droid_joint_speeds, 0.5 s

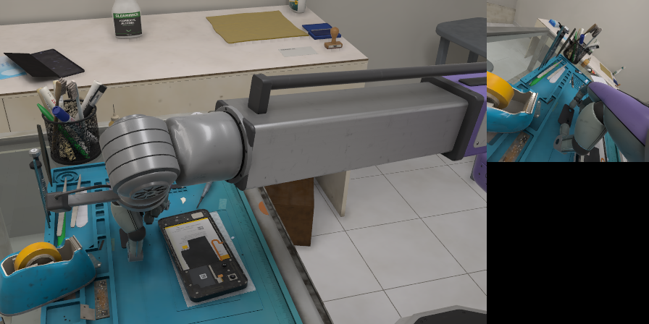R joints -16 99 315 -39 -107 97, 823 100 19, 0 -2 -100, 0 -100 2, 15, tips 17 23 104, 17 72 105, 7 33 76, -8 29 69, -17 30 61. Torso joints 544. Camera 828 688 504, -22 -82 -54, -97 25 1

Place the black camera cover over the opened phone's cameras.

[-0.15, 0.05, -0.093, 0.00, -0.01, 0.03, 1.00, 0.000, 0.000, 0.000, 0.000, 0.000, 0.000, 0.000, 0.000, 0.000, 0.000, 0.000, 0.000, 0.000, 0.000, 0.000, 0.000]
